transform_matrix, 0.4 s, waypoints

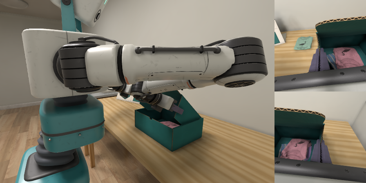R 480 -135 186, 87 1 -50, -1 -100 -5, 2. L 472 151 187, 87 3 -49, 6 -100 4, 2. Base. Camera -19 -558 405, 52 83 -20, 85 -53 0
right matrix: 0.496 -0.015 0.868 0.480 -0.048 -0.999 0.010 -0.135 0.867 -0.047 -0.496 0.186; gripper: 0.002
left matrix: 0.491 0.064 0.869 0.472 0.070 -0.997 0.034 0.151 0.868 0.044 -0.494 0.187; gripper: 0.002
base: 0.000 0.000 0.000

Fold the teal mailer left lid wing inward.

right matrix: 0.500 -0.012 0.866 0.495 -0.047 -0.999 0.013 -0.135 0.865 -0.047 -0.500 0.185; gripper: 0.004
left matrix: 0.500 0.063 0.864 0.489 0.070 -0.997 0.033 0.151 0.863 0.044 -0.503 0.186; gripper: 0.004
base: -0.014 0.000 0.000
